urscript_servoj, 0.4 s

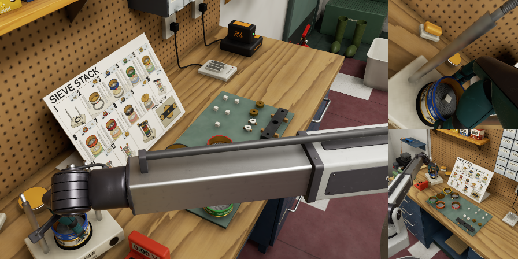R joints -44 88 289 -35 -71 55, 715 505 92, -2 -14 -99, 99 -13 0, 72, tips 15 2 122, 24 90 123, 6 90 123, -7 29 64, -17 31 56. Torso joints 700. Base. Camera 179 751 794, 46 -62 -64, -80 -60 0
servoj([-0.7611, 1.5357, 0.289, -0.6049, -1.2450, 0.9615])
rq_move(56)
set_thumb([0.015, 0.002, 0.122])
set_index([0.024, 0.090, 0.123])
set_middle([0.006, 0.090, 0.123])
set_ring([-0.007, 0.029, 0.064])
set_little([-0.017, 0.031, 0.056])
set_torso([0.700])
set_base([0.000, 0.000, 0.0000])

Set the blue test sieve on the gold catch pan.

rq_move(47)
set_thumb([0.015, 0.000, 0.122])
set_index([0.024, 0.091, 0.123])
set_middle([0.006, 0.092, 0.123])
set_ring([-0.007, 0.029, 0.063])
set_little([-0.016, 0.031, 0.057])
